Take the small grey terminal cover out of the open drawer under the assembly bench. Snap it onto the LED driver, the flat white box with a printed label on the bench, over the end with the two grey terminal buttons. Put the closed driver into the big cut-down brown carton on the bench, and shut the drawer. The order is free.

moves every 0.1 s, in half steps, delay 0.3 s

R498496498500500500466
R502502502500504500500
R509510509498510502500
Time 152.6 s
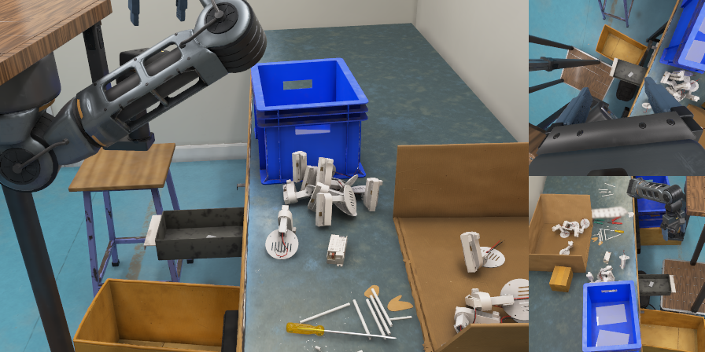C529 R435577574483597517587506548094e480565495

R520524516496522504500
R531538524495534505500
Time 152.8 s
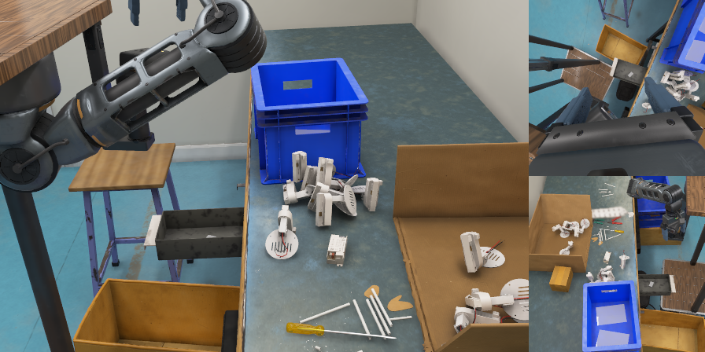C529 R435578575484597517588506547094e480566495

R545560529493548507500
R551578532491558509500
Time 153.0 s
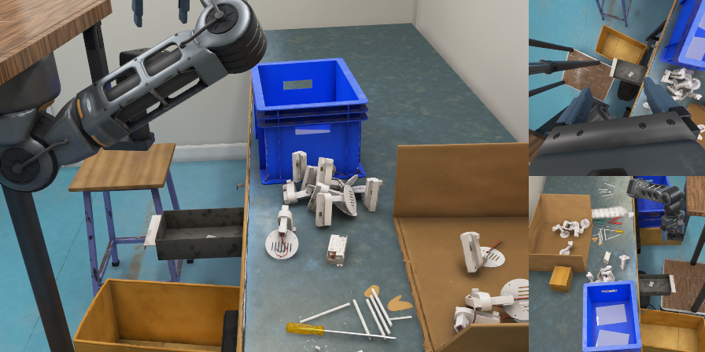C529 R437580576483597517591509541082e480566495

R551596528489566511500
R548608520489568511500
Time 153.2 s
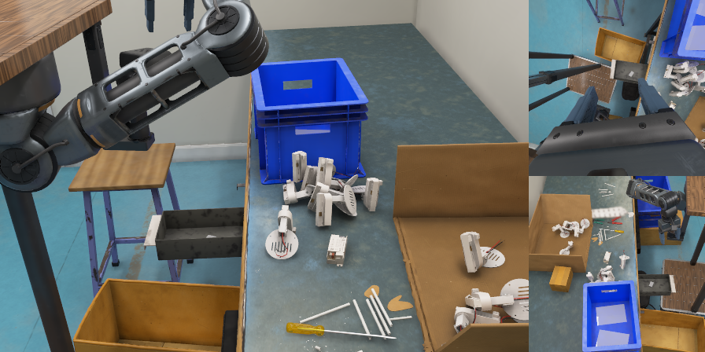C529 R442587580483597517596512524064e481568494

R541616509487570509500e516538482
R532618500485570506500
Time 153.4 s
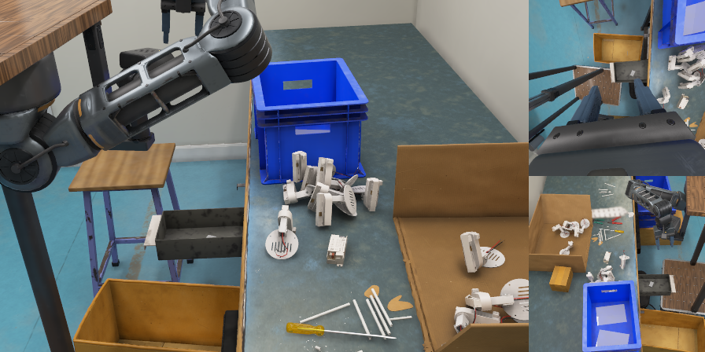C529 R448597583483597517599517500060e482571493

R521620490485570504500
R516624482486574502500
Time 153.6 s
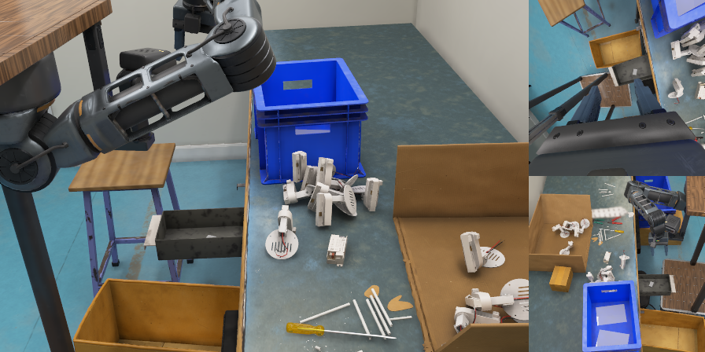C529 R453610585484597516594520473060e484575491

R511624477486574500500
R507624475484572500500
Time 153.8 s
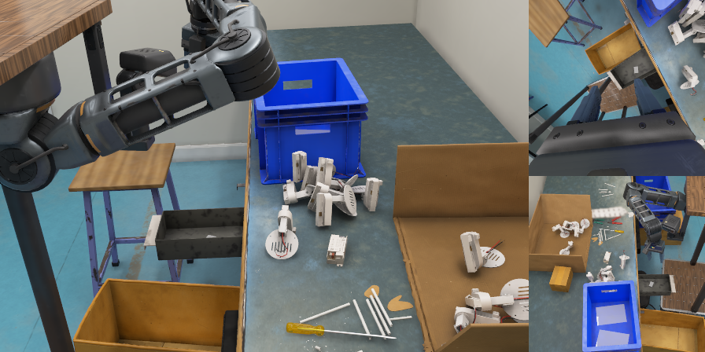C529 R456624584486598514584519449060e485578489

R501624472486572500500
R498622470488572499500e507532505
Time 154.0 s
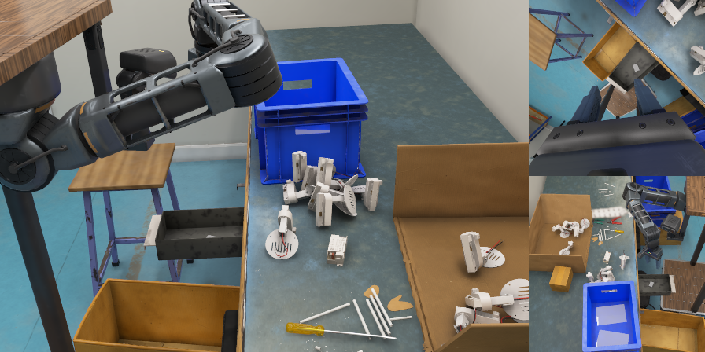C529 R457637582489599512566516427060e486579487

R494622467488574497500e509540507
R490622467488572497500
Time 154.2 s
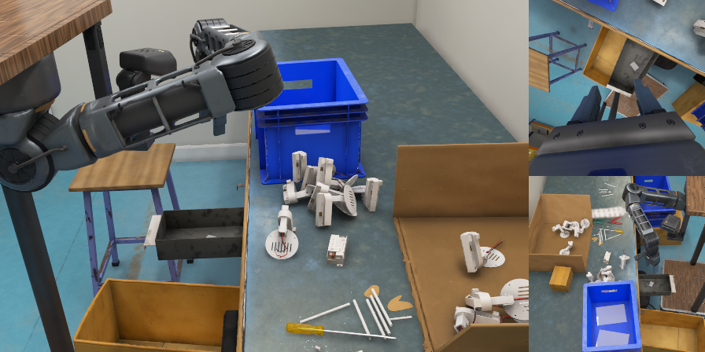C529 R458651579492599509544512411060e487582488

R486620464490568497500
R486614464493562495500
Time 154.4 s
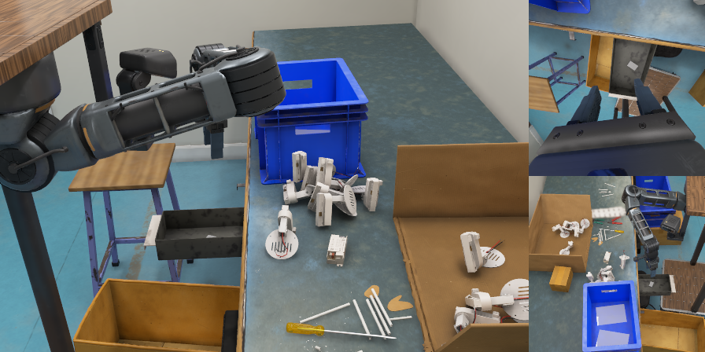C529 R457665576495600507519508402060e488586488

R486602468493552495500
R487584474494540497500
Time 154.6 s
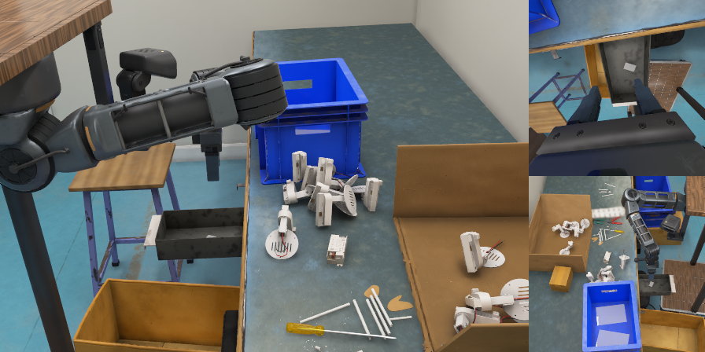C529 R456679572497600504494504400060e489591490

R490562481496528498500
R493538487498516498500
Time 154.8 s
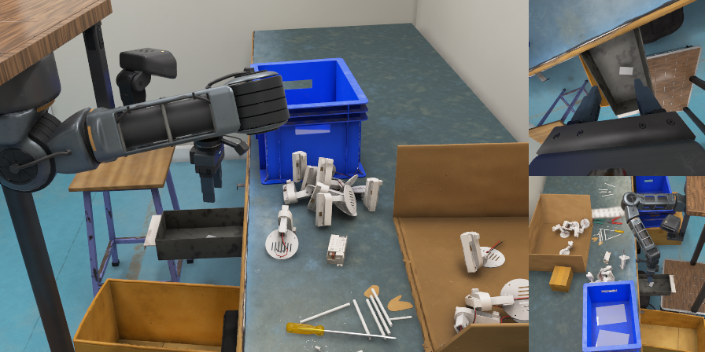C529 R455690569499600501474501403060e489597492

R495520491
hold
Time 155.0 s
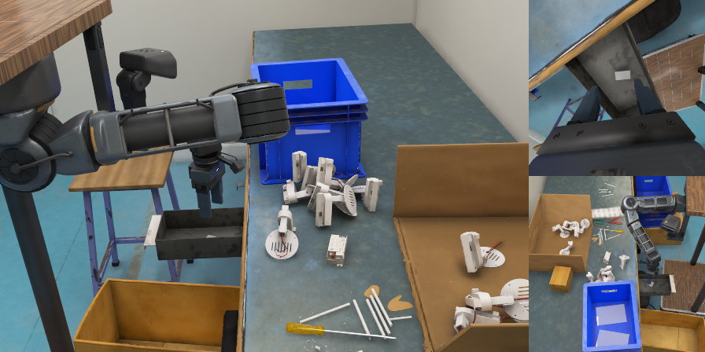C529 R454698566500600500463500407060e490602492

hold
hold
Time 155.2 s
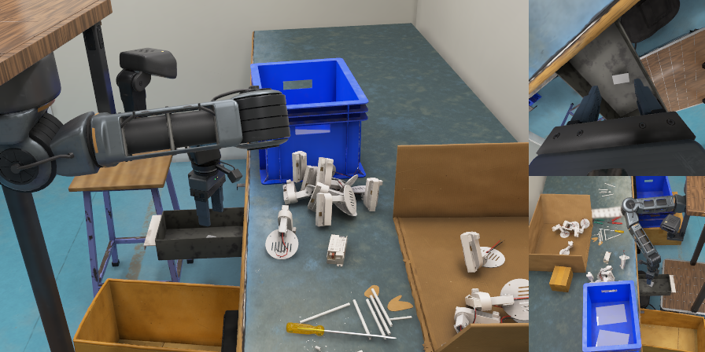C529 R454701566500600500461500408060e490604493

R498496500
hold
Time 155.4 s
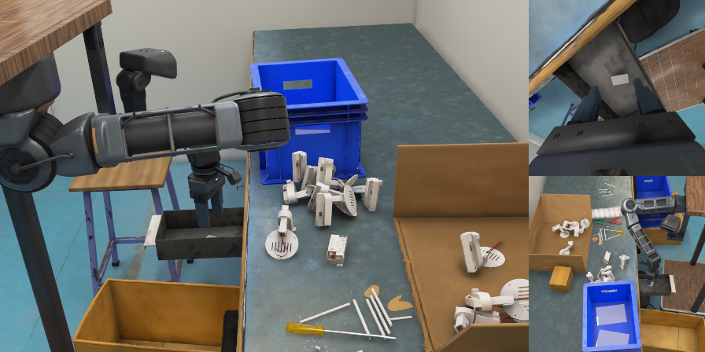C529 R453701566500600500461500408060e490604493

R496494500
hold
R498494500
hold
R498496498
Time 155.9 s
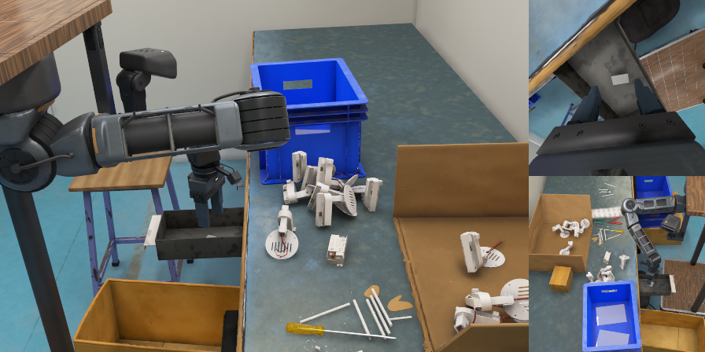C529 R453701566500600500461500408060e490604493

R498496498500498500491
R498498498500488500500
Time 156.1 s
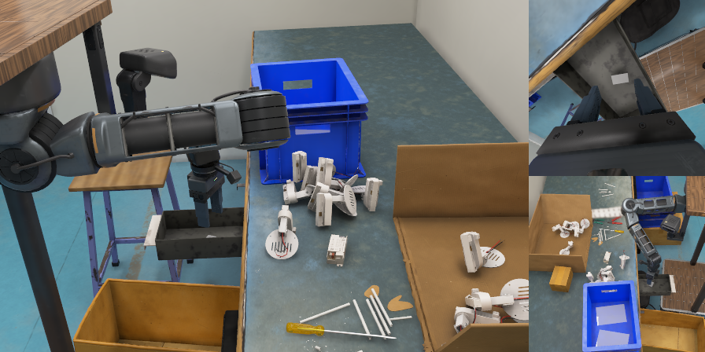C529 R453700566500600500461500408060e490604493

R498498500500474500500
R496498500500454500500
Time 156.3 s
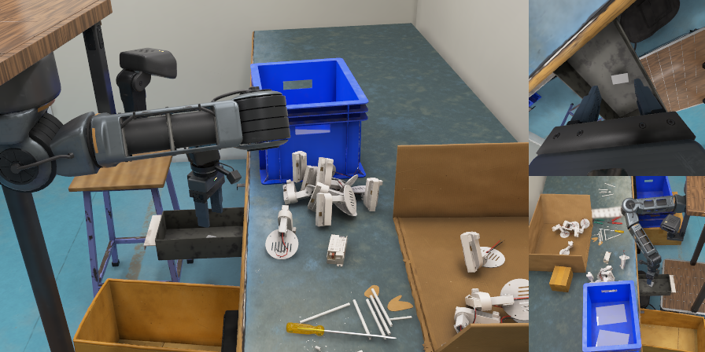C529 R453700566500600500461500408060e490603493

R494498499500432500500
R494498499502414500500
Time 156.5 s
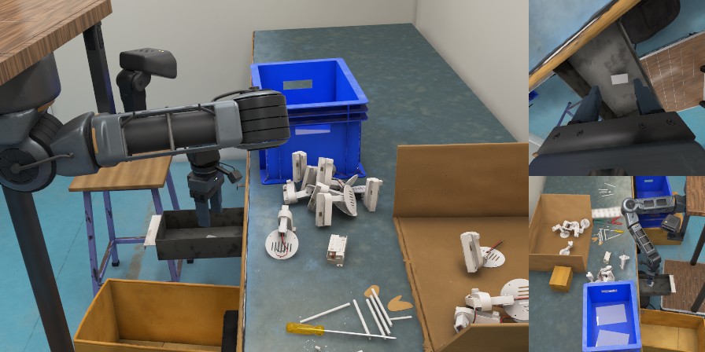C529 R453700566500600500470500405051e490603493

R494498499502400500500e497478512
R494498499500396500500
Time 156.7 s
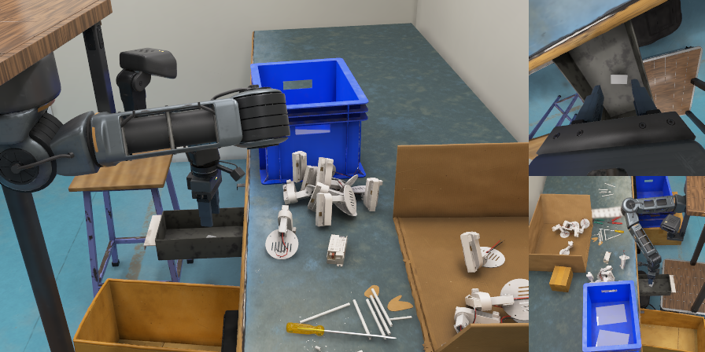C529 R453701565500600500493500400051e489602494

R494498499500396500500
R494500499500396500500
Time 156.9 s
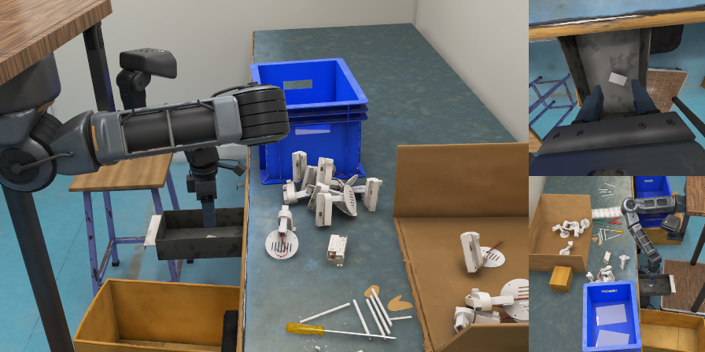C529 R452701565500600500530500405051e489600495

R494498499500394500500
R494498499500394500500
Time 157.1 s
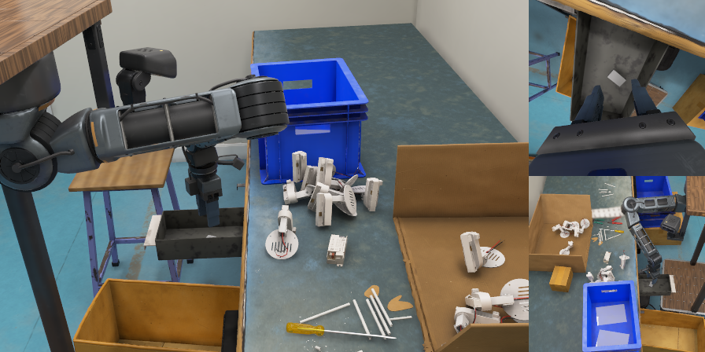C529 R452701566500600500564500423051e489598496

R494498499500396500500
R494500499500396500500e497482512
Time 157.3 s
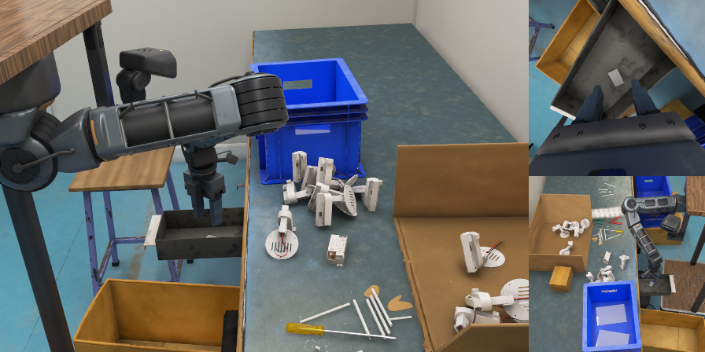C529 R451701566500600500589500454051e488597497

R494500499500394500500
R494498499500392500500
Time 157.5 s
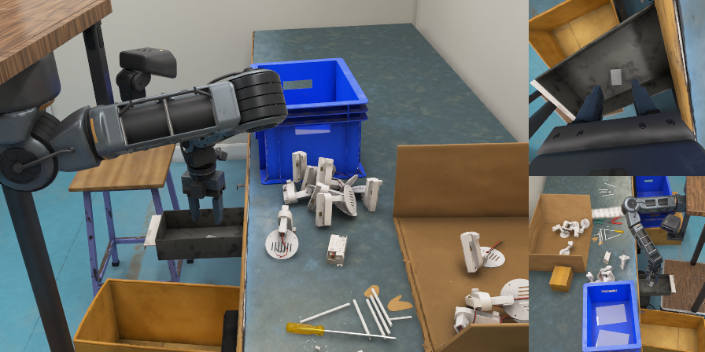C529 R451701566500600500600500490051e488596499

R494498499500396500500
R494498497500406500500
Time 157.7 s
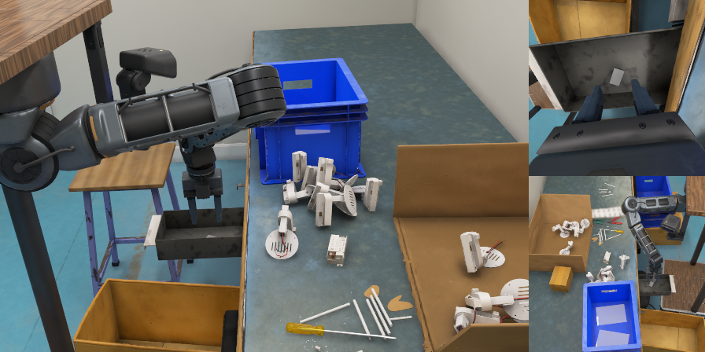C529 R450702566500600500596500529051e488594500

R494498497500420500500
R496498500500442500500e497488506
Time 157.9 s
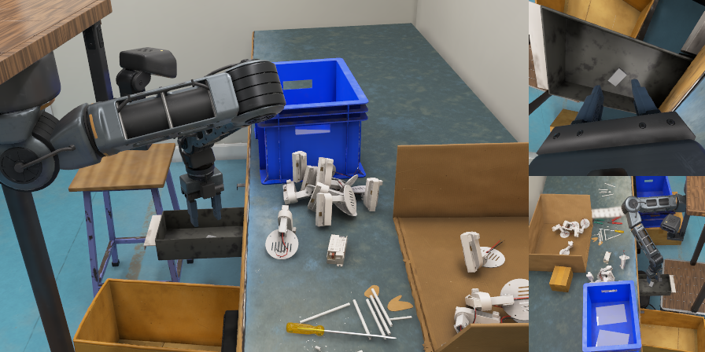C529 R450702566500600500578500563051e487592501

R496498500500464500500
R498496500500482500500
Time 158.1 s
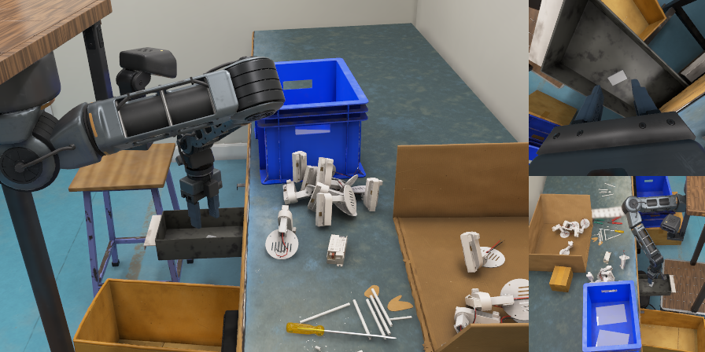C529 R449702565500600500555500584051e487592502

hold
hold
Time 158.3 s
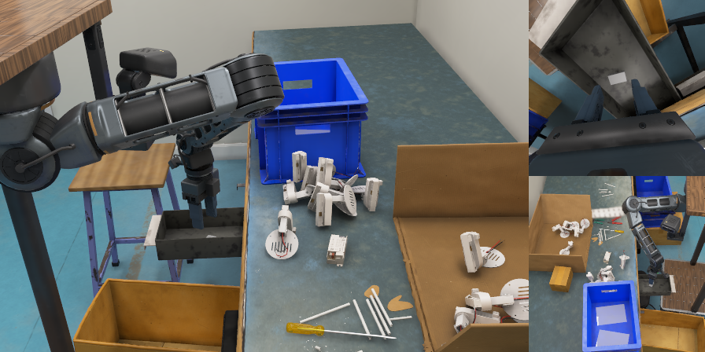C529 R449702566500600500542500591051e486591503

hold
R500506498
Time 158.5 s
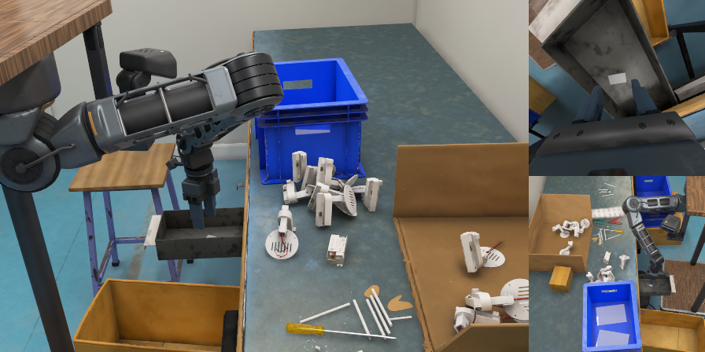C529 R449702566500600500540500592051e486590503

R502518496
R504534496
R504548496
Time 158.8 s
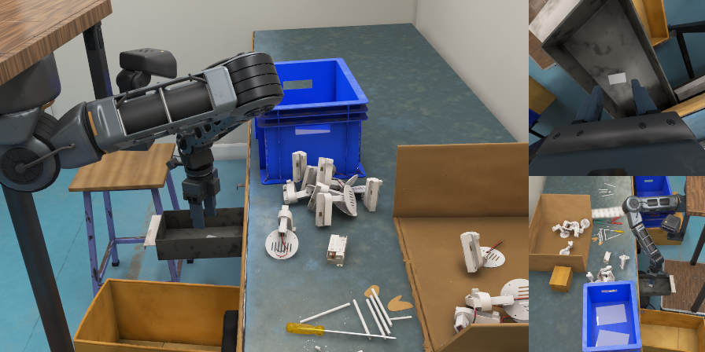C529 R449702566500600500540500592051e486591503

R502552498
R500548498500500500500
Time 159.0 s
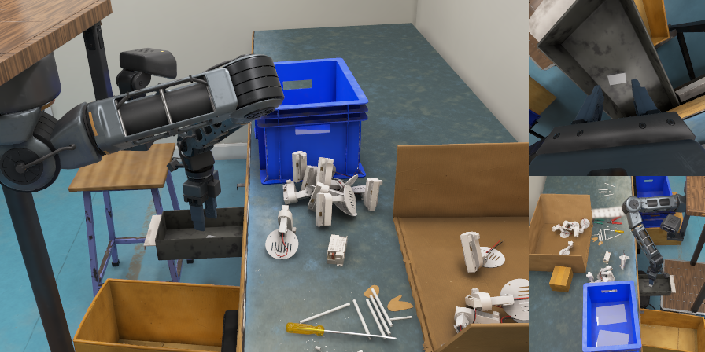C529 R450705565500600500540500592051e487594503

R500532498
R500518498
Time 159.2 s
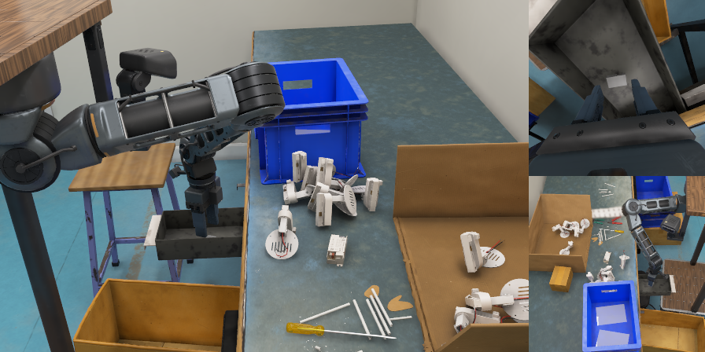C529 R451711565500600500540500592051e487599504

hold
R498498500
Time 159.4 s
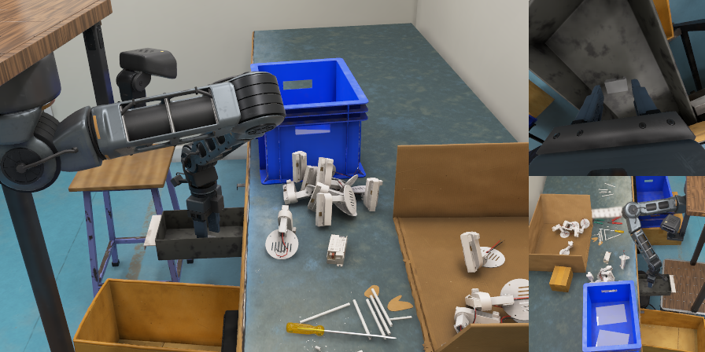C529 R451716565500600500540500592051e487602505

R498496500
hold
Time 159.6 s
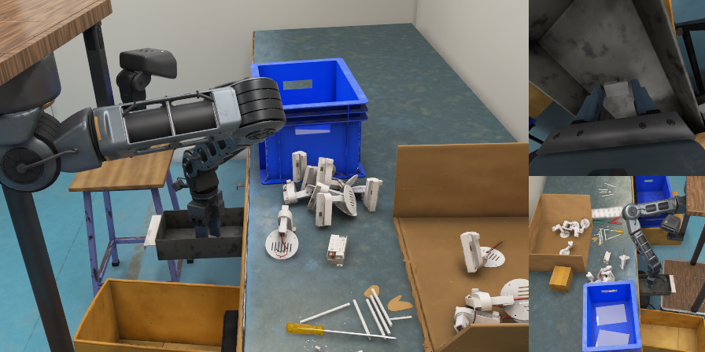C529 R451718565500600500540500592051e487603505

hold
R498500500
R498504500
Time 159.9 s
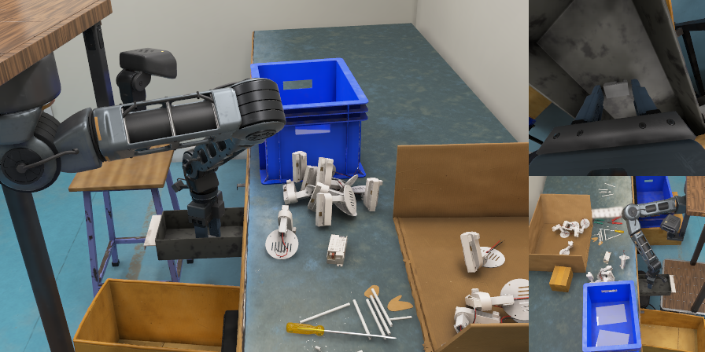C529 R451718565500600500540500592051e487603505

R498506498
R498506498
R498506500
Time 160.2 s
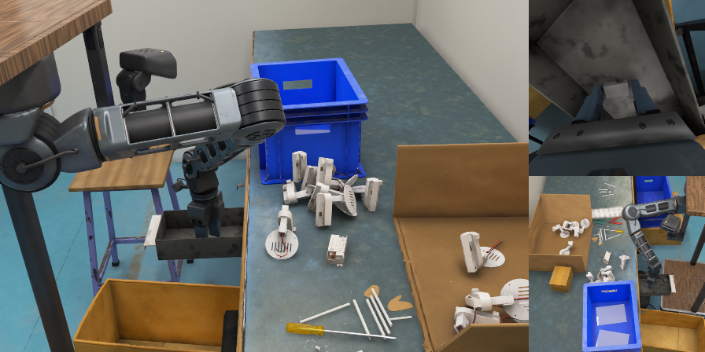C529 R451719565500600500540500592051e487604505

R498496500
hold
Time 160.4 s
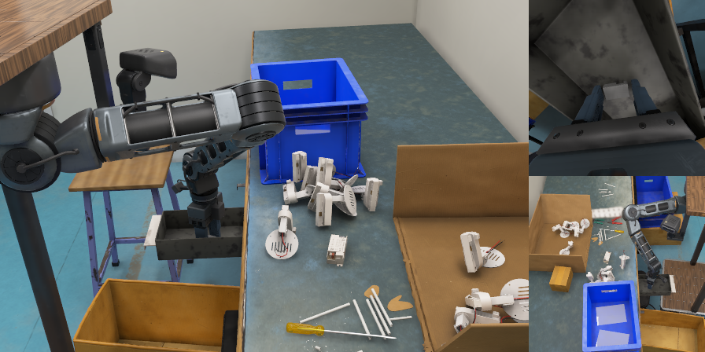C529 R451720565500600500540500592051e487604505

hold
R498498498
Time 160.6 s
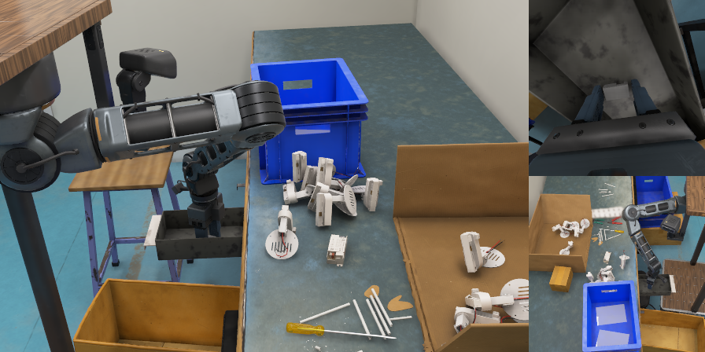C529 R451720565500600500540500592051e487604505

hold
hold
R498496500
R498494500
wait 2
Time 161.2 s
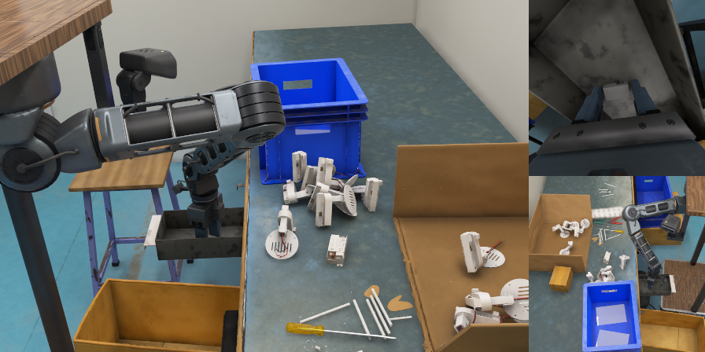C529 R451720565500600500540500592051e487604505

hold
R498496498500500500478
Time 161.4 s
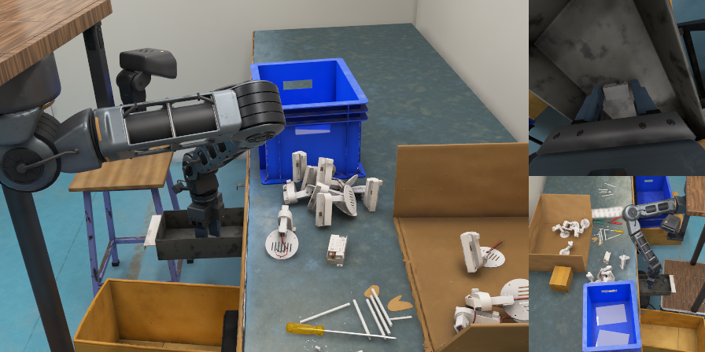C529 R451719565500600500540500592051e487604505

hold
hold
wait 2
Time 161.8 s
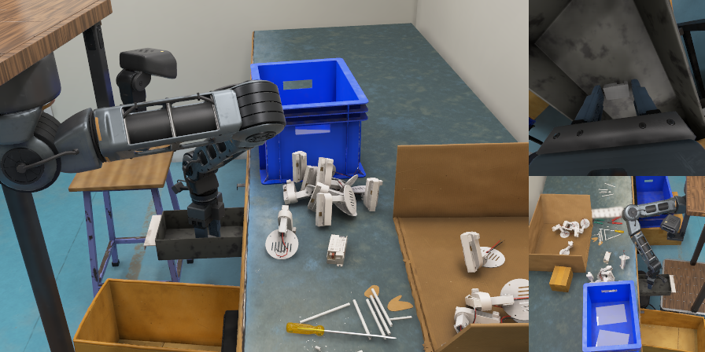C529 R451719565500600500540500592048e487604505

hold
hold
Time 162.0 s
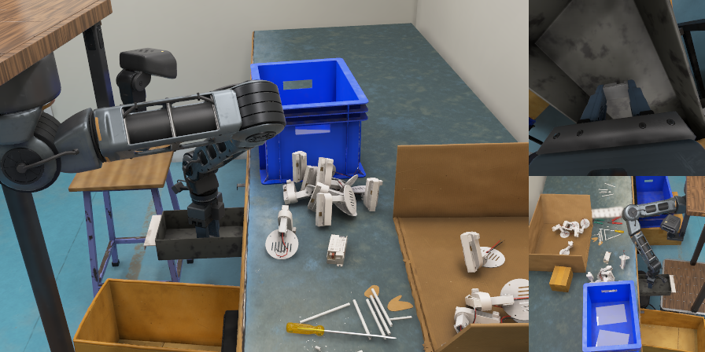C529 R451719565500600500540500592039e487604505

hold
R500488500
R500478500
R502460500
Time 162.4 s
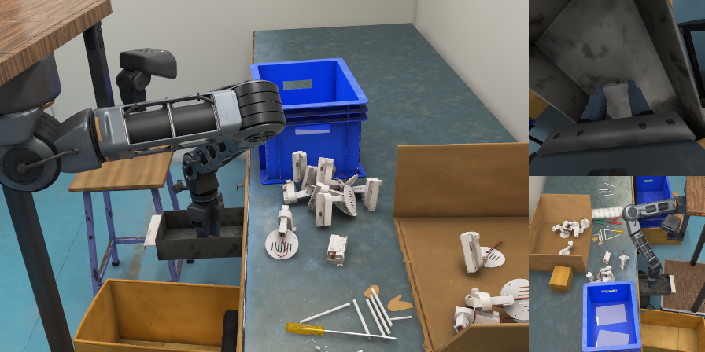C529 R451719565500600500540500592039e487604505

R508442501500502500500
R518422502502510498500
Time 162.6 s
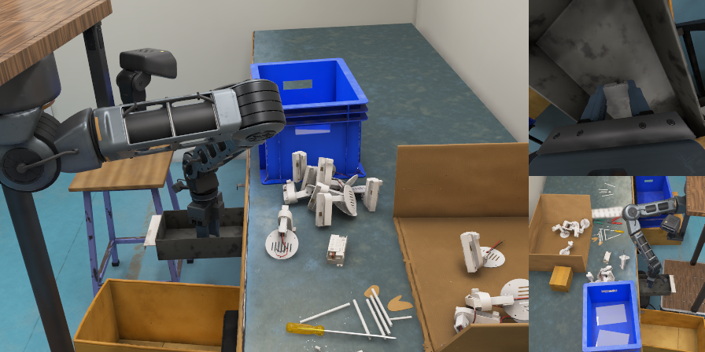C529 R451717565500600500540500592039e487603505

R530406504502516496500
R544398503507524493500
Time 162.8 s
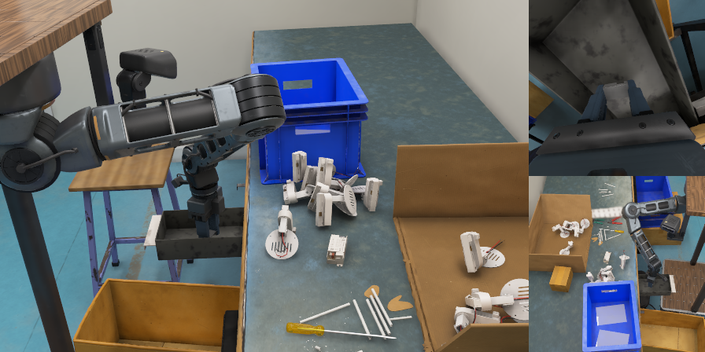C529 R452712565500600500541500591039e487598503

R556396501512532487500e498444435
R571398492516540480500e500464417
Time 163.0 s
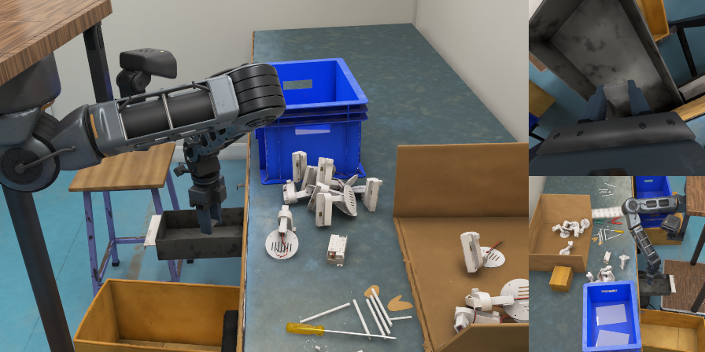C529 R455702566501600501546498589039e487591499

R582406488523544475500e501480405
R593414479527546473500e495480403
